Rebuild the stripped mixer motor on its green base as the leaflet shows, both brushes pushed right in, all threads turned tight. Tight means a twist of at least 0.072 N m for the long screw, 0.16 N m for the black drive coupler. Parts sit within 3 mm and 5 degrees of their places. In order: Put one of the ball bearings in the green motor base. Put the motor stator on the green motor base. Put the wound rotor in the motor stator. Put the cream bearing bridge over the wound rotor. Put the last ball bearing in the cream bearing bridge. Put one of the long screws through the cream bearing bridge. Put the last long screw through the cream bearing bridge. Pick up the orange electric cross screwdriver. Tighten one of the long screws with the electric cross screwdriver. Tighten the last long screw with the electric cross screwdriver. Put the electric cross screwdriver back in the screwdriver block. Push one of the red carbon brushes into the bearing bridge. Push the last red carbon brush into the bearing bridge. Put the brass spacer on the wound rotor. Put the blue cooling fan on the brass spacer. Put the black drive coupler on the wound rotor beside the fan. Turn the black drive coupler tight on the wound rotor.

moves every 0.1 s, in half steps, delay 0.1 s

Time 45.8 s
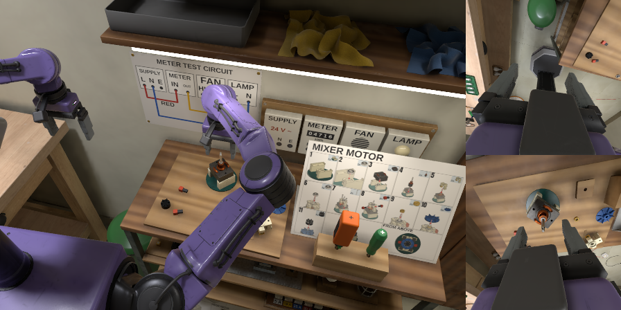C548 R493700435500600500597500476070e519633356 L392667421500600500599500484094e333597362

R559484406498560501500e561484410
R576500384498574501500e573494387
R579512371498582501500e574510376
R580524369498584501500e571530368
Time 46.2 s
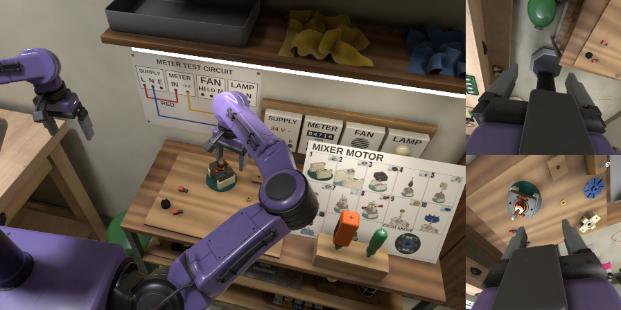C548 R502697420500600501584500445070e528631343 L392667421500600500599500484094e333598362

R577538372498584501500e565554369
R574554376498580501500e558584369
R564572388498572501500e546604381
R553588407497560499500e532618403
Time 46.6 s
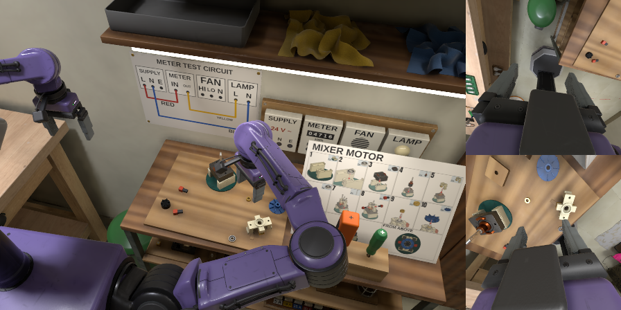C548 R516704398500600501549501413070e539639320 L392667421500600500599500484094e333598362

R536592434497542499500
R522580462497526499500
R510556483
R503530492
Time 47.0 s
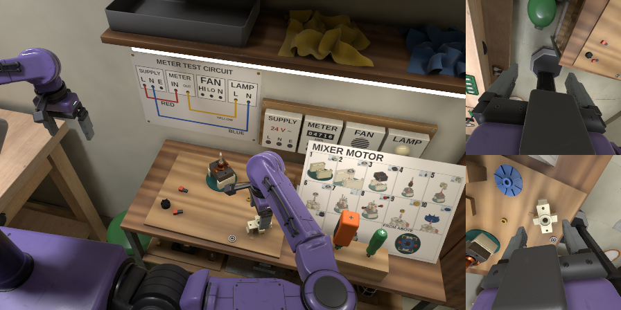C548 R522718387499600501526501403070e543657306 L392667421500600500599500484094e333598362

hold
hold
R500500500
hold
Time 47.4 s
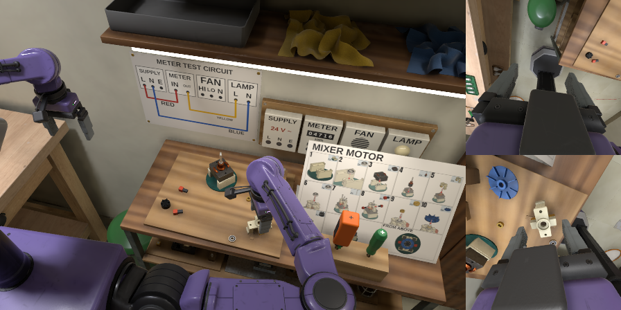C548 R522720387500600500525500403070e543658306 L392667421500600500599500484094e333598362

hold
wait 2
R500504500
R502510499
R502524499
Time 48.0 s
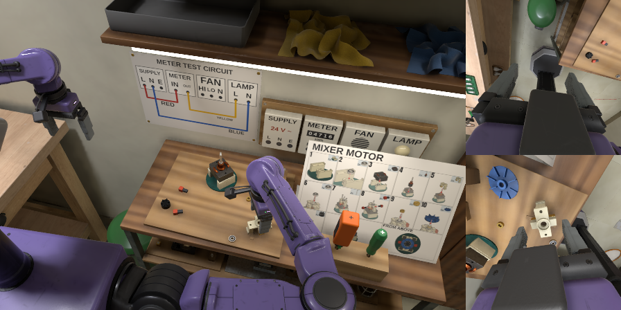C548 R522720387500600500525500403070e543658306 L392667421500600500599500484094e333598362

R502534499
R500542500
R500538500
R500526500
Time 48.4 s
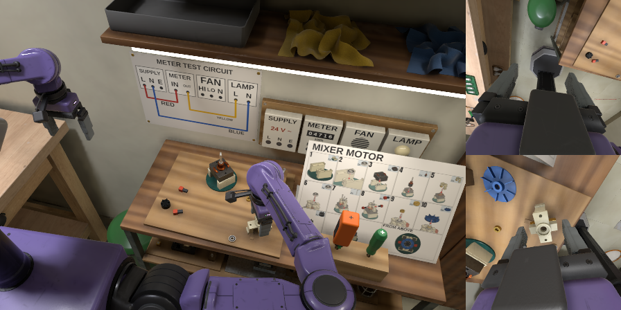C548 R522725387500600500525500403070e543658307 L392667421500600500599500484094e333598362

hold
R500504500
hold
hold
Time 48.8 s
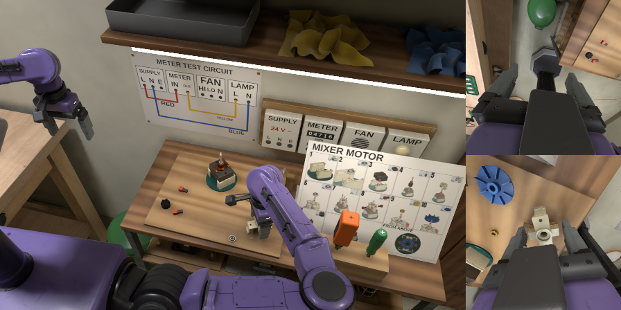C548 R522729387500600500525500403070e543657307 L392667421500600500599500484094e333598362

hold
R500500500500500500460
R500498500500500500460
R500498500500500500460
R500500500500500500490
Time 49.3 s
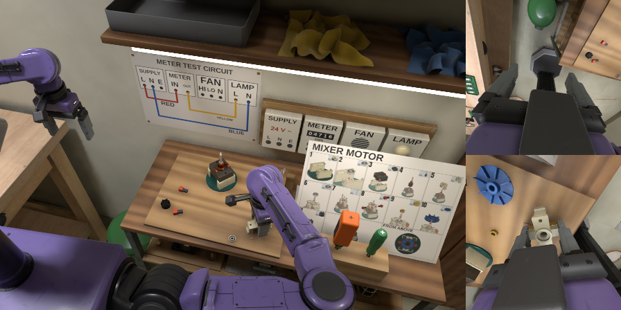C548 R522729387500600500525500403054e543657307 L392667421500600500599500484094e333598362

R498500501500500500490
R498500501500500500490
R498484501
R499454503500498500500
R493416510500490500500
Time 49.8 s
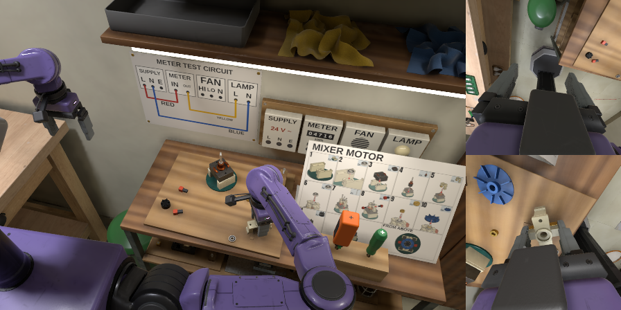C548 R522729387500600500525500403054e543657307 L392667421500600500599500484094e333598362

R486384522500474500500
R474370540499454498500
R463372560499432498500
R452388576500418500500e470390581
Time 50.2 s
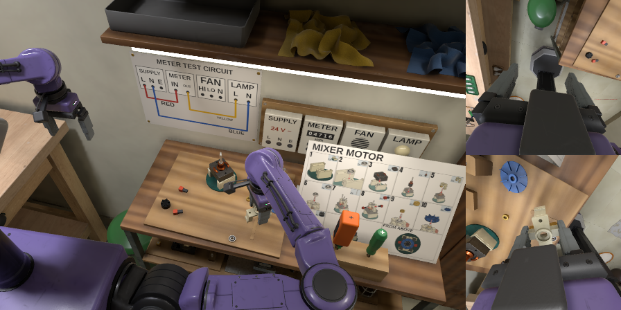C548 R520712390500600500537500407054e543651309 L392667421500600500599500484094e333598362

R445410583498408501500e464412588
R444434586499406503500
R446450585501404502500
R447464587501406502500
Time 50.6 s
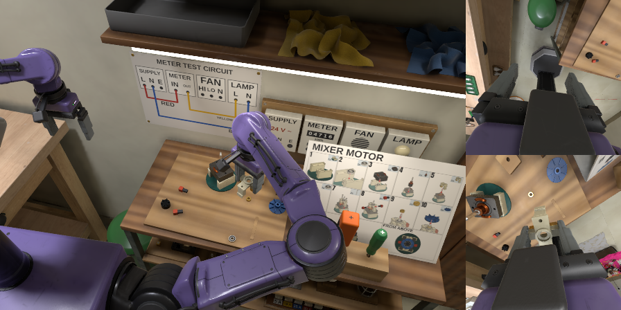C548 R512695403501600499578499437054e537634324 L392667421500600500599500484094e333597362

R446472585503404501500
R446482585503404501500e456494585
R448490584503404501500e458508582
R451500583502408499500e457516580
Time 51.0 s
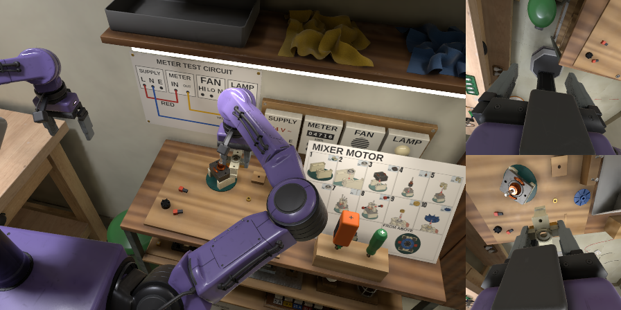C548 R503690418500600499599500488054e530629339 L392667421500600500599500484094e333597362

R452508580502412499500e455520577
R460518568502426499500
R470526550503444501500
R483526531503464501500
